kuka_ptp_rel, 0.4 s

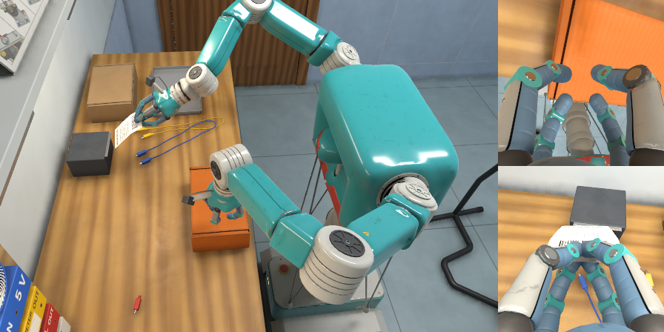R joints 116 52 -111 100 -134 46 50, 652 -151 186, 86 10 -50, -27 -75 -60, 0, tips 0 -6 124, 7 0 123, 0 6 123, -6 0 123. L joints 110 63 -90 110 -69 72 36, 445 160 148, 10 -16 -98, 86 -49 16, 30, tips 0 22 123, 21 0 123, 0 -21 123, -21 0 123. Torso joints 377. Base. Camera 474 725 958, -11 -65 -75, -99 12 3

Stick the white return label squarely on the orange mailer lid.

R: PTP_REL {A1 1.15, A2 7.54, A3 -1.12, A4 8.71, A5 -4.51, A6 -13.54, A7 -5.45}
L: PTP_REL {A1 0.05, A2 0.06, A3 0.03, A4 0.03, A5 0.04, A6 0.04, A7 -0.01}
L: GRIP(30.1)
